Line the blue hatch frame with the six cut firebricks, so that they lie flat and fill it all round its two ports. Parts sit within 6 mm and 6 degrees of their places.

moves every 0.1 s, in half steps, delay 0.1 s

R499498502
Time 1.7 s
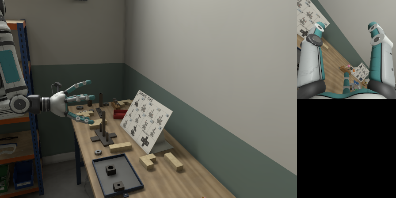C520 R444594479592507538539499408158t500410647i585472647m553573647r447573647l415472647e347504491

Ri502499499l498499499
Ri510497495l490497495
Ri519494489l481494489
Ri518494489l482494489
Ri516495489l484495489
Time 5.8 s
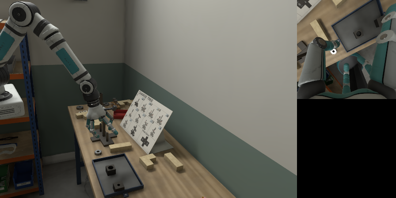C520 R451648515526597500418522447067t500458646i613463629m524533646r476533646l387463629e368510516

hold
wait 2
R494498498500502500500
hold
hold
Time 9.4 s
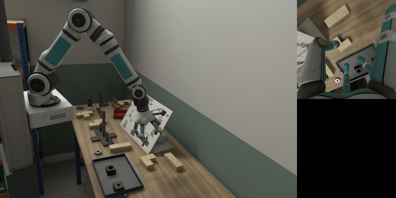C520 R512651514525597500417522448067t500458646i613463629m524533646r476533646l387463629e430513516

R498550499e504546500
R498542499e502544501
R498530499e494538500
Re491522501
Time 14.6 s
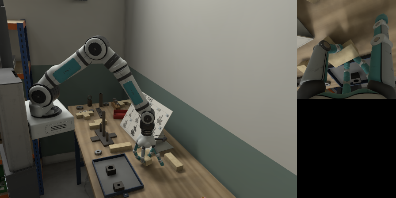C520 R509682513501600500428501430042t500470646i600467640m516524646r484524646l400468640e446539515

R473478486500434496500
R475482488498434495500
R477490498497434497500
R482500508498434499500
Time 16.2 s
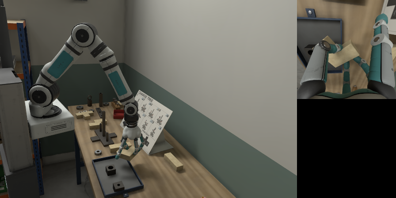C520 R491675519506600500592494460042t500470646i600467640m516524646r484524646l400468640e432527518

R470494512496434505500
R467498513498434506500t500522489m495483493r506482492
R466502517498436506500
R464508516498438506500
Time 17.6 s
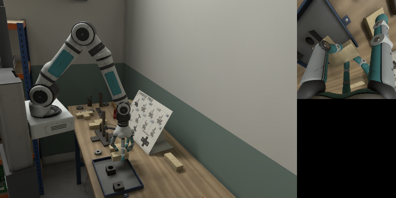C520 R477679526500600499591500542042t500470646i600467640m516524646r483523646l400468640e430526521

hold
hold
R500502500
R502508501
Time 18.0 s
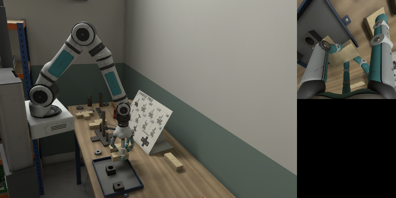C520 R477680525500600499591500542042t500470646i600467640m516523646r483523646l400468640e431526521

R500514500
R500518500
R500518496500502500500
R502514494
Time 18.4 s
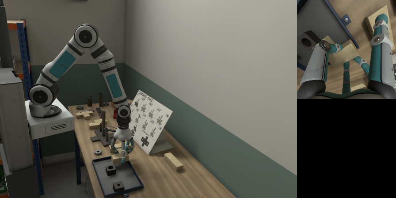C520 R478683526500600499591500542042t500470646i600467640m516523646r483523646l400468640e433529522

R500514496500502500500
R499518497
R499518502
R499516502500498500500
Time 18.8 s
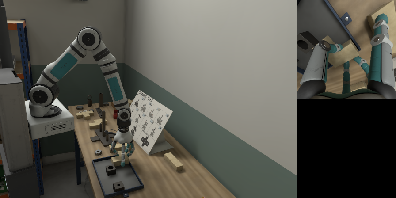C520 R478687525500600499591500541042t500470646i600467640m516523646r483523646l400468640e437531522

R499512502
R498508499500498500500
R498504499t500522488m497483493r505482492
hold
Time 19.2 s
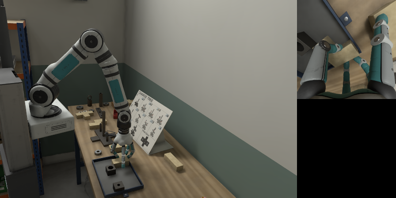C520 R478690526500600499591500542042t500470646i600468640m516523646r483523646l400468640e439534522

hold
Rt500517492m495488496r505487495
Rt500506498m499496499r501495499
Rt500499500m500501500r499500500
Rr500501500
Rm501501500r499501500
Rt500500499
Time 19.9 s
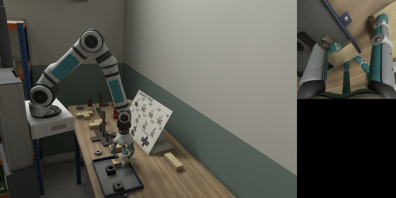C520 R478690526500600499591500542046t500467646i600467640m517525646r483525646l400468640e439534522

Rt500498500m503502500r498502500
Rt500497500m503503500r497503500
hold
Rt500499500m501501500r499501500
R498496499
R497472503498506499500t500496500i502499498m503504500r497504500l494498495
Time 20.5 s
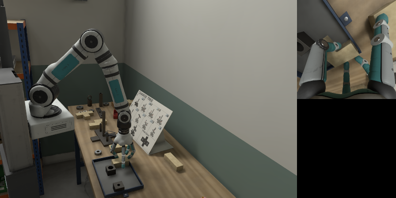C520 R478690526500600500591501542053t500464646i600467640m520527646r480527646l400468640e439533522

R493446508498514499500t500495500i509497493m504505500r496505500l491497493
R489440513501532498500i510497491r496505500l491497492
R485448516501550498500l492498493
R487456517500560500500i504499496
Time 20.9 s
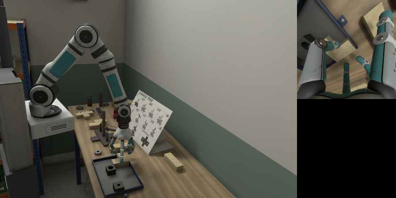C520 R477682527500600499595500531063t500460646i607465634m523532646r477531646l392465634e432528523

R487464518502562501500m501501500l495498495
R486470520503562499500i504499496
R483474523501562498500l498499498
R480480525500562500500l498499498
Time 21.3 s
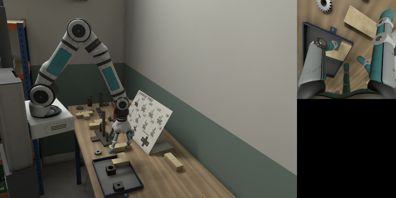C520 R475674532501600500599499486065t500459646i607465635m524533646r476533646l392465633e424523524

R479486526503562499500
R479492528503562499500l496499496
R478496530502562501500
R477498532502562501500l497499498
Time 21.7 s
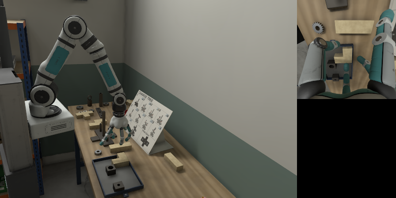C520 R470671538501600500582499443066t500459646i607466635m524533646r476533646l392465634e419520526

R477498534503562499500l495498496
R473498537503558499500l496499496
R473498537502552501500
R483500523502532501500l498499498
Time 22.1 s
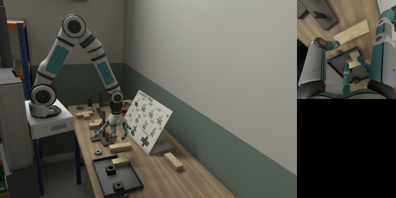C520 R465670546502600500545500411066t500459646i607466635m524533646r476533646l389464631e416519530

Rl496499496
Rl496499496
R499498497l498499498
R500502500l498499498
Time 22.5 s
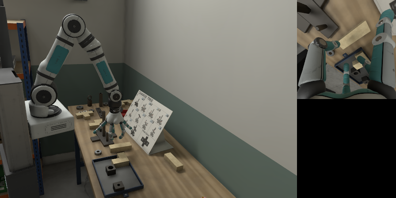C520 R463671548501600501537500407066t500459646i607466635m524533646r476533646l389464631e416519530

R514520508
R530542516499498502500l499500499
R538556519
R534558517499498502500
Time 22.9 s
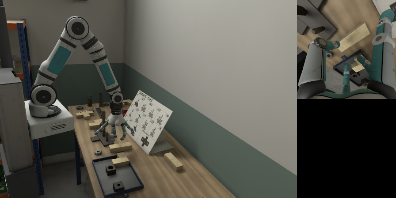C520 R467677551500600500537500407066t500459646i607466635m524533646r476533646l387463629e425525534

R522554510500498500500
R509548504
R503538499
R499528497
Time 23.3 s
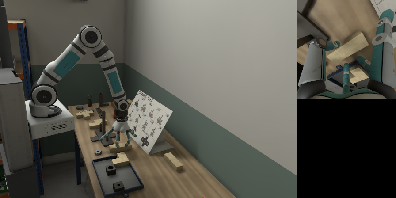C520 R472688553500600500538500408066t500459646i607466635m524533646r476533646l387463629e435533538

R498514499
hold
hold
R499498497t500501500i506498494r501499500
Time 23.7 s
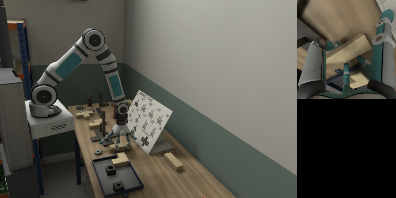C520 R472691553500600500538500408066t500459646i607466635m524533646r476533646l387463629e436534539

Rt500504500m498497500r503497500
hold
Rt500504500m498497500r503497500
Rt500504500m498497500r502496500
Rt500504500m498497500r502496500
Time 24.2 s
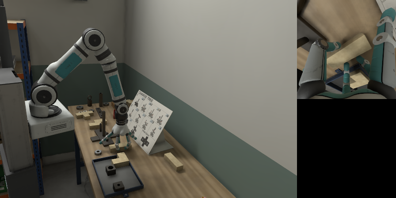C520 R472691553500600500538500408057t500464646i608465633m522530646r479530646l387463629e436534539

Rt500504500m498497500r502496500
Rt500504500m498497500r503497500
Rt500504500m498497500r503497500
Rt500499500m498497500r500501500
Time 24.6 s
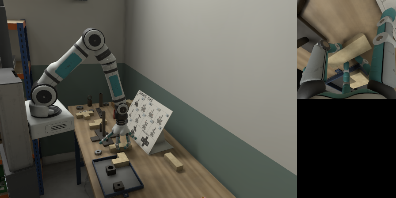C520 R472691553500600500538500408048t500469647i608465633m519526646r482526647l387463629e436534539

Rm498497500r499501500
Rt500505498i504498496m498498499r502496498l501500501
Rt500515495i502499498m494492496r507489496l504501504
Rt500522490i499500501m490486492r511484492l506502505
Rt500522489i496501504m489484491r512483491l507502506
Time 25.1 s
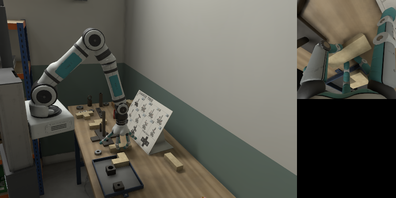C520 R472691553500600500538500408044t500470646i608465634m517525646r483525646l389464631e436534539

Ri495502504l506502505
Ri495502504l506502505
Ri494502504m491484492r510483491l506502505
Rt500521489l506502504
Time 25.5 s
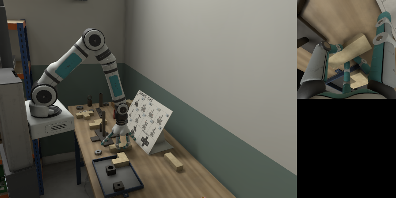C520 R472691553500600500538500408042t500471646i602467639m516525645r484525646l397467638e436534539

R499494497m492484492r509483491l503501502
R497470492500502500500i496501502
R494442483500508500500i495501503
R488418463502526494500
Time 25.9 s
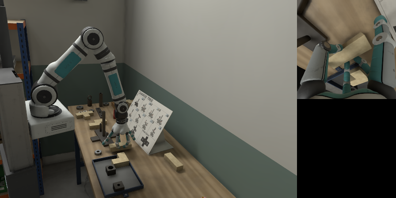C520 R471685552500600500536500407042t500471646i596469642m517524645r484525646l403469642e432530536

R484408447505542487500i496501502
R480412439510552480500
R479424437510556480500
R479440430507560494500i498501501r508482491
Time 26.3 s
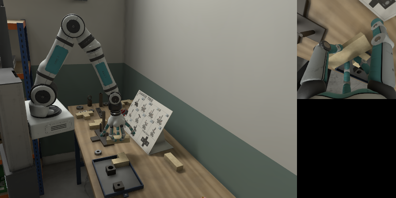C520 R468667540513599504501504400042t500471646i592470644m517524645r484525646l403469642e411517524

R480452424503562508500
R479472415501564515500
R478488411500564517500i498501500m493484492
R475502407500564517500
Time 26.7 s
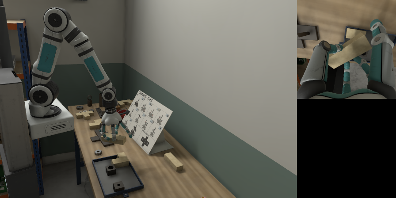C520 R463661522507600501455504411042t500471646i590471645m517524645r484524646l403469642e402514518

R475514407500566513500
R475534407500564506500
R476548412499560502500
R478556423498550499500
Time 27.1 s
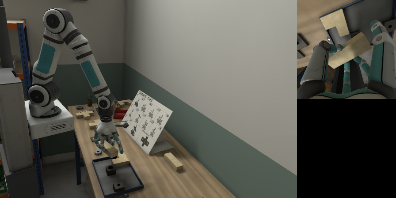C520 R458666505501600501423502437042t500471646i589471645m517524645r484524646l403469642e406514513

R480556439498538499500t500522489m494484493r508482491
R486550458500522500500
R493542474500510500500
R497524486
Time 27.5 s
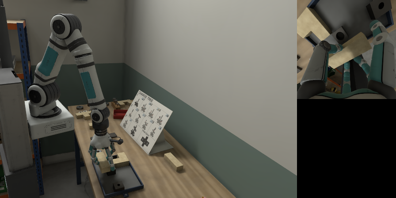C520 R454678493502600501409502458042t500471646i589471645m517524645r484524646l403469642e418520504

R498508495498500499500
hold
hold
Rm494483493r507481491
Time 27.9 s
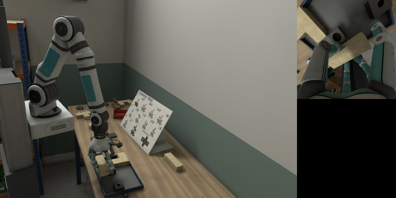C520 R454679492502600500409502458042t500471646i589471645m517524645r484524646l403469642e419521503

hold
R500500500
R499506502
R499512502499502502500
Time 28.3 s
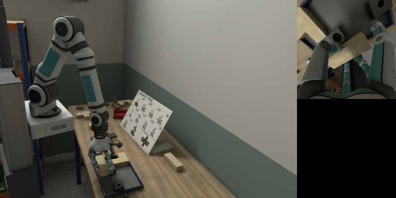C520 R454680492502600500409502458042t500471646i589471645m517524646r484524646l403469642e420521503

R500518500
R500520500500500500500
R502516501
R502514501
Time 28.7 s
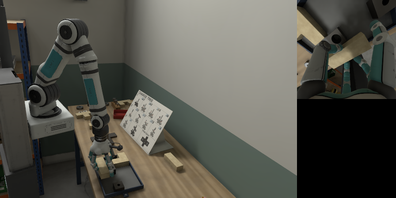C520 R455684493501600500409501458042t500471646i589471645m517524646r484524646l403469642e425524502

R502514501
R497512501m495483492r506481491
R496506499
R496502499
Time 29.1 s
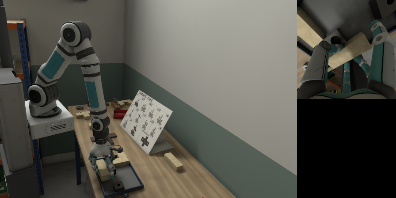C520 R455687493501600500409501458042t500471646i589471645m517524645r484524646l403469642e428526501

hold
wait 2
Rt500512495m498491497r503490496l498500499
R498498499t500501500m500499500r500499500l499500500
Rt500499500m500501500r500501500
